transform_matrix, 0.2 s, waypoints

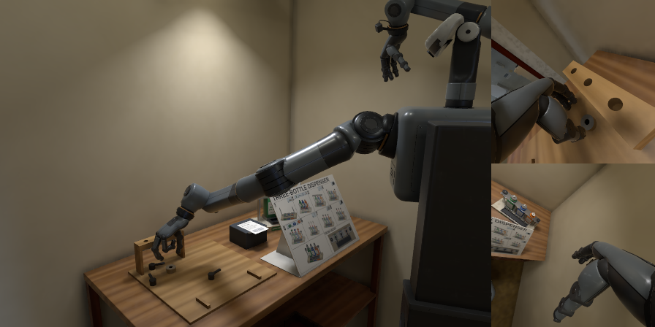R 386 118 690, -7 -39 -92, 89 39 -23, 96, tips 17 -13 122, 29 106 123, 6 107 125, -18 107 121. L -6 844 82, -1 -2 -100, 78 -63 0, 49, tips 17 -14 124, 27 -80 124, 6 -79 124, -13 -40 67. Base. Camera -967 268 653, 93 29 -23, 29 -96 -1
right matrix: -0.449 0.891 -0.065 0.386 0.833 0.391 -0.393 0.118 -0.325 -0.230 -0.917 0.690; gripper: 0.096; thumb: 0.017 -0.013 0.122; index: 0.029 0.106 0.123; middle: 0.006 0.107 0.125; ring: -0.018 0.107 0.121
left matrix: 0.626 0.780 -0.009 -0.006 0.780 -0.626 -0.016 0.844 -0.018 0.003 -1.000 0.082; gripper: 0.049; thumb: 0.017 -0.014 0.124; index: 0.027 -0.080 0.124; middle: 0.006 -0.079 0.124; ring: -0.013 -0.040 0.067
base: 0.000 0.000 0.000

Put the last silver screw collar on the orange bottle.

right matrix: -0.449 0.891 -0.066 0.387 0.833 0.390 -0.393 0.117 -0.324 -0.231 -0.917 0.690; index: 0.029 0.106 0.124
left matrix: 0.618 0.786 -0.011 -0.004 0.786 -0.618 -0.010 0.844 -0.015 -0.002 -1.000 0.076; index: 0.026 -0.080 0.124; ring: -0.013 -0.041 0.066
